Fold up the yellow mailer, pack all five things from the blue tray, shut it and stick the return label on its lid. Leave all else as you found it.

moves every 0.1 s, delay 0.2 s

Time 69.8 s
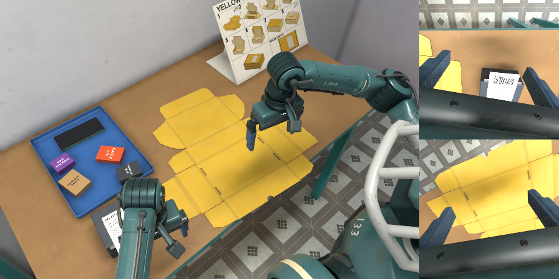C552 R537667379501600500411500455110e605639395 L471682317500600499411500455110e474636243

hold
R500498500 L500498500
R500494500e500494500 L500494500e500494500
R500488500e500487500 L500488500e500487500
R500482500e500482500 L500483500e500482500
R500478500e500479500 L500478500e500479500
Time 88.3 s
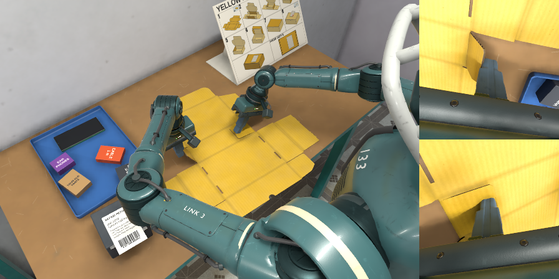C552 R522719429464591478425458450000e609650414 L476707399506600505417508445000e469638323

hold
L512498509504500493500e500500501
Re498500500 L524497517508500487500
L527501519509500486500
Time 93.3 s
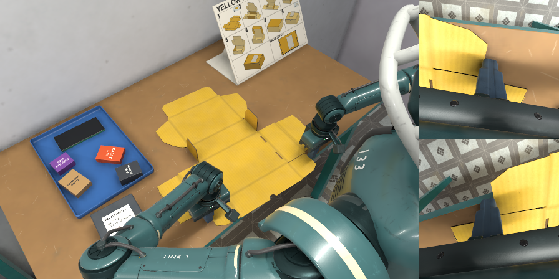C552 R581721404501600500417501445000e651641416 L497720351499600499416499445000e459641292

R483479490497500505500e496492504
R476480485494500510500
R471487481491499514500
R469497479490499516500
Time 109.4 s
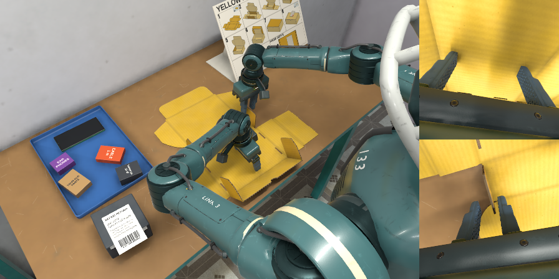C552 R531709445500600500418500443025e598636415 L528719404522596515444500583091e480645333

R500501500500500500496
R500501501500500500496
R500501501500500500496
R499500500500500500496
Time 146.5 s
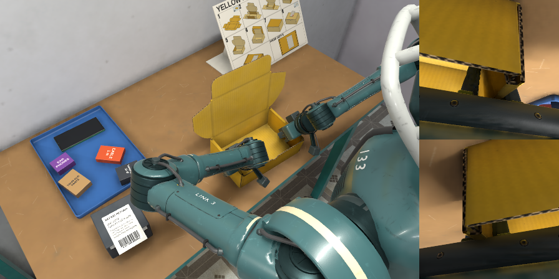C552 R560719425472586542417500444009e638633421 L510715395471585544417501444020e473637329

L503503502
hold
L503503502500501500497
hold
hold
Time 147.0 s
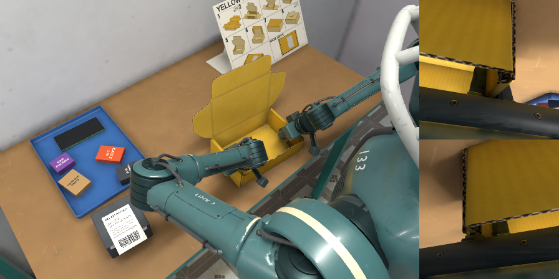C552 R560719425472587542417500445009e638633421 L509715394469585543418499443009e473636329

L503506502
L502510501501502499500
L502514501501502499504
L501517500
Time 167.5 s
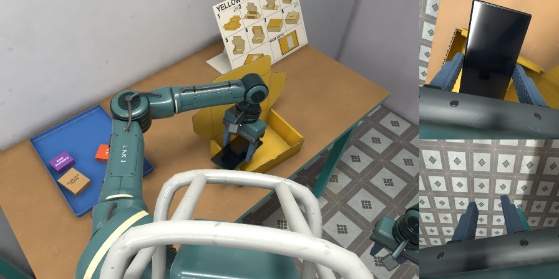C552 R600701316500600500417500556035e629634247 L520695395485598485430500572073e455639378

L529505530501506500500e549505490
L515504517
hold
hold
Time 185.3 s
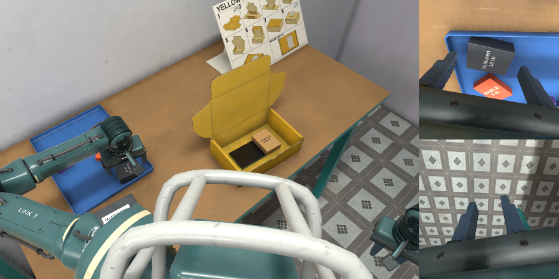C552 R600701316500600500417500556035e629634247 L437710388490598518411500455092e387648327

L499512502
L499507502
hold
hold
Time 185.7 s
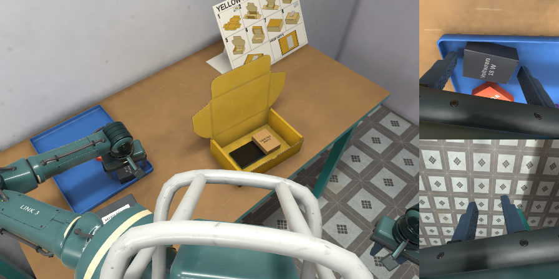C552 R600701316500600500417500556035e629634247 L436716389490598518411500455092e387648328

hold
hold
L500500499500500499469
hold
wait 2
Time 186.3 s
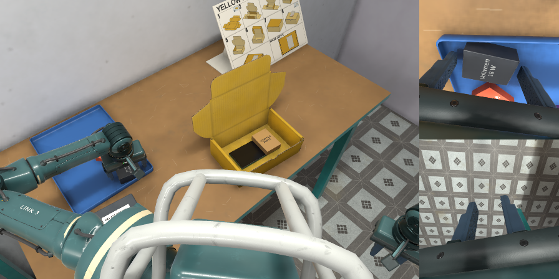C552 R600701316500600500417500556035e629634247 L436716389491598518411500455087e387648328

hold
hold
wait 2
L501472500e499503497
L505445500500501500500e499506497
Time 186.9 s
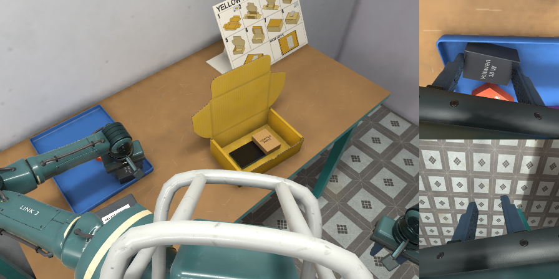C552 R600701316500600500417500556035e629634247 L436716389491598518411500455069e387648328

L521447495500509500500
L539464492500518501500
L554481491500525501500
L563492490500529500500
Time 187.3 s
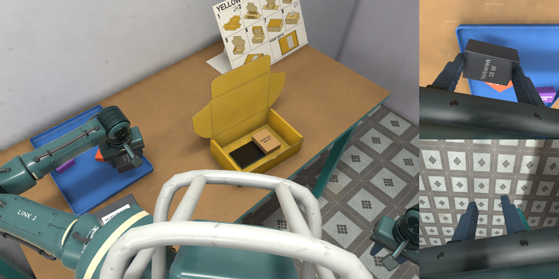C552 R600701316500600500417500556035e629634247 L440699388493598519408501460069e388649328

L566497490500531499500
L565497490500532499500
L566498489500532499500
L565498491500531500500
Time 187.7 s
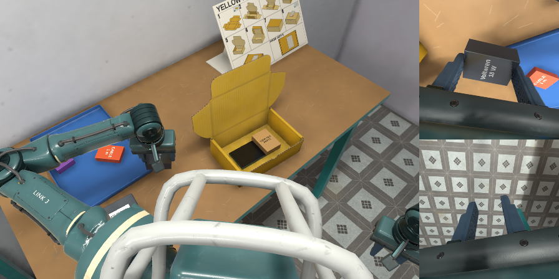C552 R600701316500600500417500556035e629634247 L466693384500598521400500501069e396646345

L564497500500532500500e547492538
L561498512500533499500e545492531
L556499528500532499500e546495526
L551501540500530499500e546499522
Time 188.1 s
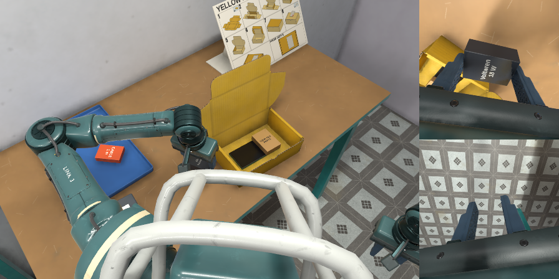C552 R600701316500600500417500556035e629634247 L495692382509598518413499549069e415644364

L548504545501520499500e546501518
L544507543502510499500e548502515
L527505527501504500500e531501508
L508501510501501500500
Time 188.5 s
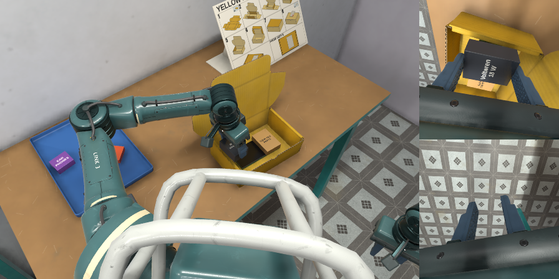C552 R600701316500600500417500556035e629634247 L518693397517598511441501581069e436643374

hold
hold
hold
hold
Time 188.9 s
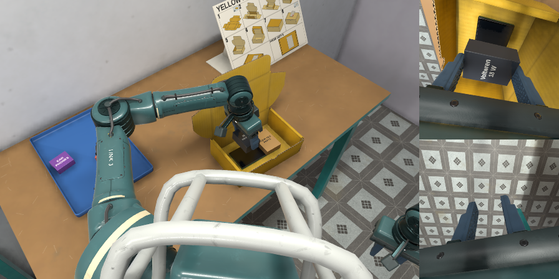C552 R600701316500600500417500556035e629634247 L525694403517598512444500583069e444643376

L499500501
hold
hold
L499500500
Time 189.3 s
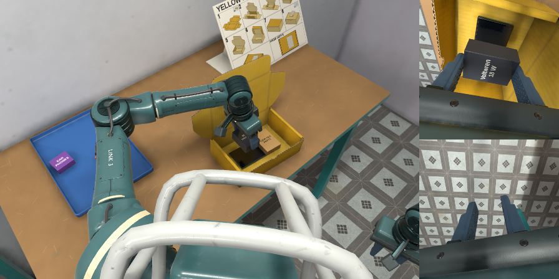C552 R600701316500600500417500556035e629634247 L525694404517598512444500583069e444643376

hold
hold
L500515500
L500529500
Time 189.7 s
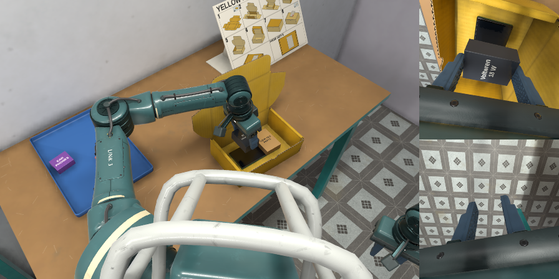C552 R600701316500600500417500556035e629634247 L525694404517598512444500583069e444643376

L500534500
L500531500
L500523500
L500514500
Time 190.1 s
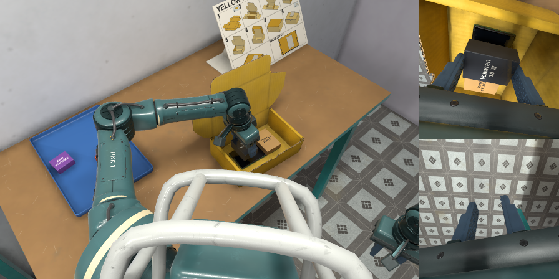C552 R600701316500600500417500556035e629634247 L525706404517598512444500583069e444647376

L500510499
L500509499
L500505500
hold
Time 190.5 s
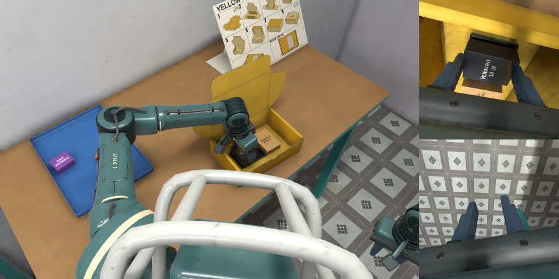C552 R600701316500600500417500556035e629634247 L525713404517598512444500583069e444650376

hold
L500501500500500500514
L500501500500500500513
hold
L500500500
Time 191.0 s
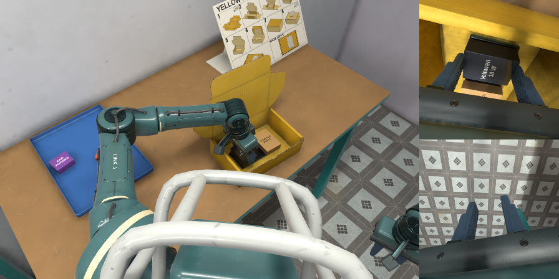C552 R600701316500600500417500556035e629634247 L525713404517598511444500583073e444651376

hold
hold
L497486498e494492499
L492461495e488482498
Re500498499 L481451486e477480494
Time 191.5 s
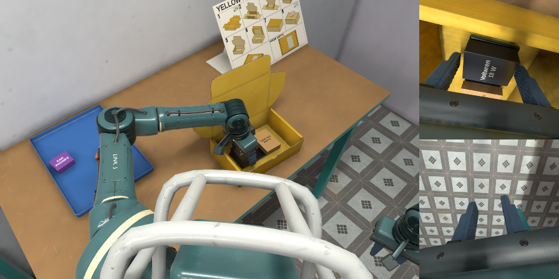C552 R600701316500600500417500556035e629634247 L525713404517598511444500583082e444651376

L467460474e464485489
L458475465499498501500
L456487459498497502500
L451495463498497503500
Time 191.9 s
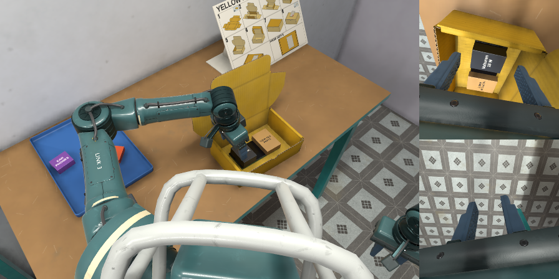C552 R600701316500600500417500556035e629634247 L514695395517598512443500582082e434644373

L445498475498497503500
L440499490497497503500
L437500502497497503500
L436501509498496503500
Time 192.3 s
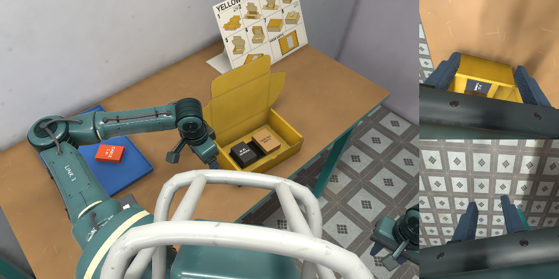C552 R600701316500600500417500556035e629633247 L492692382513599511440499580082e414644363

L436501510498496503500
L435500511498497503500e472506458
L436500511498497503500e479508462
L437500511498497503500e483507467
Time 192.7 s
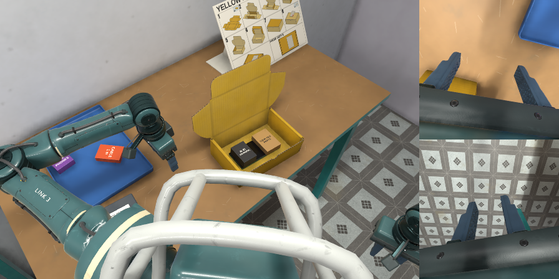C552 R600701316500600500417500556035e629633247 L463693385510599508436500576082e396646344

L437500511499497503500e486505469
L437501510499497503500e490504474
L436500510498496503500
L436500511498496503500
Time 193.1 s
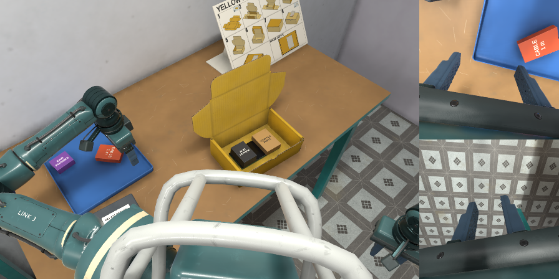C552 R600701316500600500417500556035e629634247 L436693389507600506432500574082e388649328

L436500511499497503500
L437500510499497503500e498499493
L437500511498497503500e500500500
L443509510498497503500e501499503
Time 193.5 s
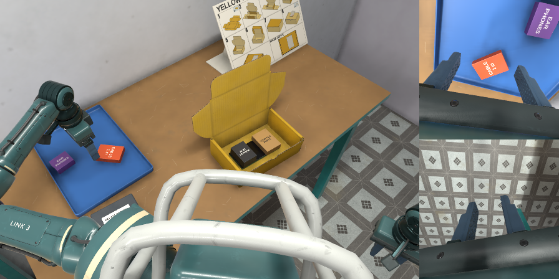C552 R600701316500600500417500556035e629633247 L407693393504600503429501570082e385649321

L454525508499498503500e501499503
L470527505e501502503
L487514503500499502500
hold
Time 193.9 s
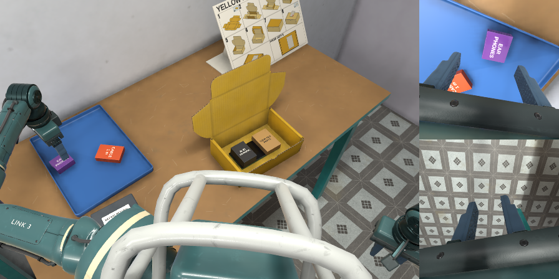C552 R600701316500600500417500556035e629634247 L385700396501600500426501568082e385649321

hold
hold
hold
hold
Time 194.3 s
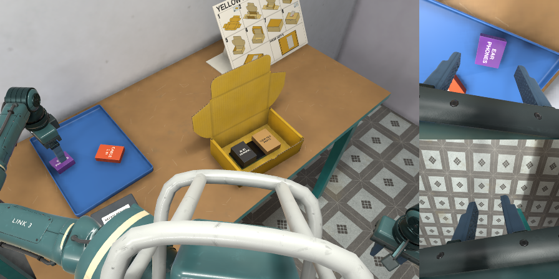C552 R600701316500600500417500556035e629634247 L383702397500600500426500567082e385650322

L501500500
hold
L501500500
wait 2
L499519501500500500491
L499536503
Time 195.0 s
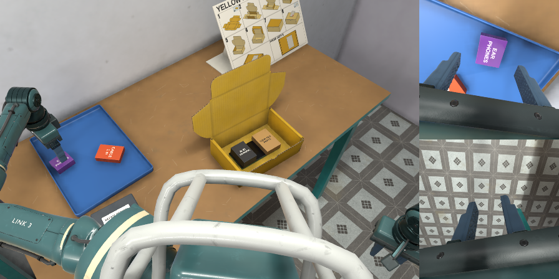C552 R600701316500600500417500556035e629634247 L384702397500600500426500567082e385650322

L499531502
L500519500
L500514499
L500513500
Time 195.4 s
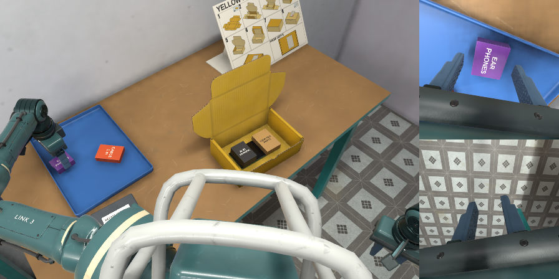C552 R600701316500600500417500556035e629634247 L383713398500600500426500567073e386650323

L500508500
L500502500
hold
hold
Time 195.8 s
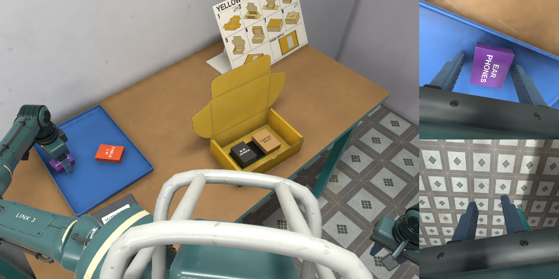C552 R600701316500600500417500556035e629634247 L384718398500600500426500567073e386650323

L500500500500501499468
hold
L500500500500500500500
hold
hold
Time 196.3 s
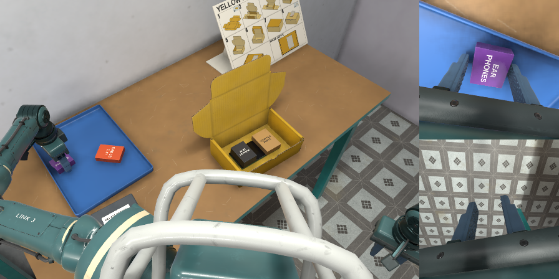C552 R600701316500600500417500556035e629634247 L384718398501600500426500568055e386650323

hold
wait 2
L500471500500500500504
L504445500e498497496
L522448496e499500497
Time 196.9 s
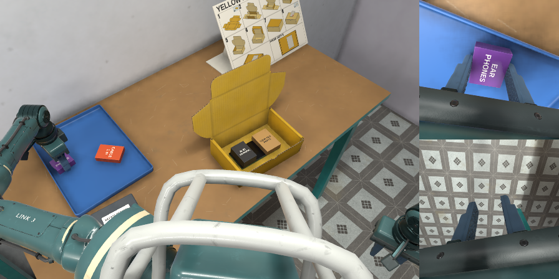C552 R600701316500600500417500556035e629634247 L384718398501600500426500567048e386650323

L543465493499501500500
L556482491500503500500
L564494489500503499500
L568498489499503499500
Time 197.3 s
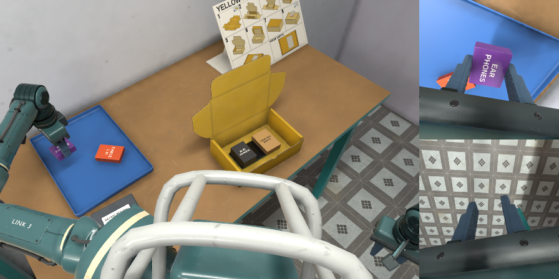C552 R600701316500600500417500556035e629633247 L393697396500600500427500568048e385649322

L569499489499503499500e506501517
L569499488500502498500e508503521
L568498488500502498500
L568498488499503499500
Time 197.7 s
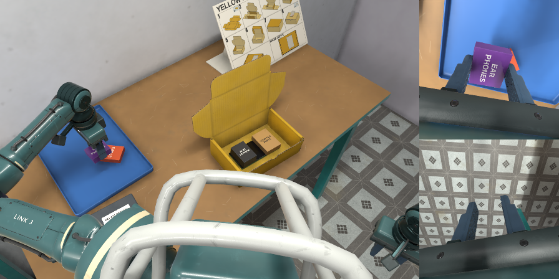C552 R600701316500600500417500556035e629633247 L421695392499600500430499572048e387649326

L568499488499503499500
L568499488500503499500
L567499488500503499500
L568499488499503499500
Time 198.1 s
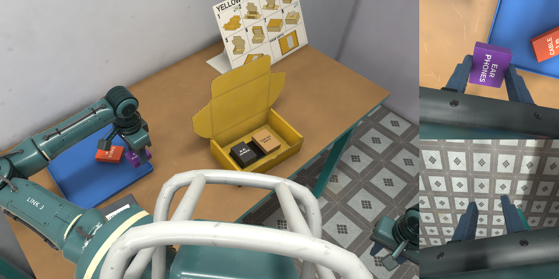C552 R600701316500600500417500556035e629633247 L451695387500600500433500574048e393647340

L567498489499503499500
L567498491500503499500e549493540
L565499496500503499500e554492536
L562499512500503499500e557495531
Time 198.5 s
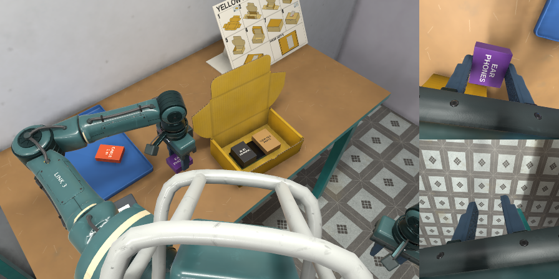C552 R600701316500600500417500556035e629633247 L481694382500600500436500577048e409645359

L558500528500503499500e556495524
L555501537500503499500
L552500541501503500500
L552500543501503500500
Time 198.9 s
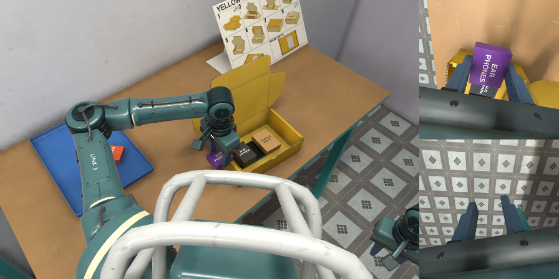C552 R600701316500600500417500556035e629634247 L508693387500600500440500580048e434642374

L551501543
L544503539502501499500
L536505534502501499500
L529506529501501500500e548500490
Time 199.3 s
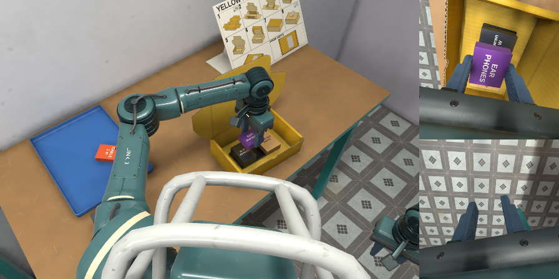C552 R600701316500600500417500556035e629634247 L532693405500600499443501582048e462642378

L517504518
hold
hold
hold
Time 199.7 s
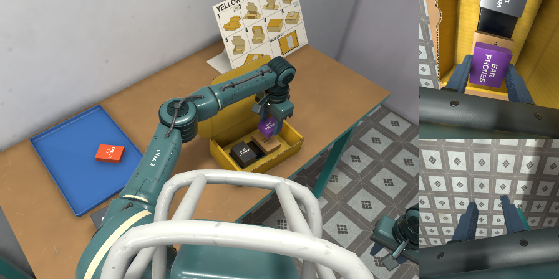C552 R601701316500600500417500556035e629633247 L545695416500600499444501583048e482643375

hold
hold
L499499501
hold
